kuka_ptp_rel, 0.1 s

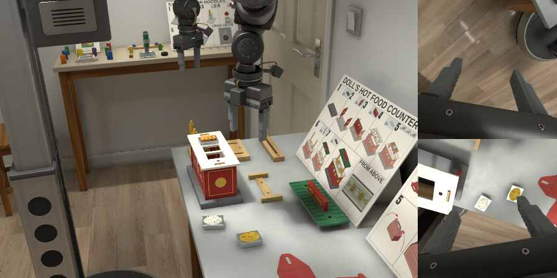R joints 89 45 -116 118 -66 -13 131, 420 -305 248, 0 0 -100, 50 -87 0, 80. L joints 89 48 -117 117 -65 -13 -80, 417 329 241, 0 0 -100, -83 -56 0, 68. Torso joints 943. Base. Camera 92 -1252 691, 21 88 -42, 97 -25 -4

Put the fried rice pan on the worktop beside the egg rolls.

R: PTP_REL {A1 -2.72, A2 0.20, A3 -1.04, A4 -0.19, A5 2.00, A6 -2.89, A7 -4.83}
L: PTP_REL {A1 -0.09, A2 -0.03, A3 -0.01, A4 -0.08, A5 0.06, A6 -0.05, A7 -0.06}
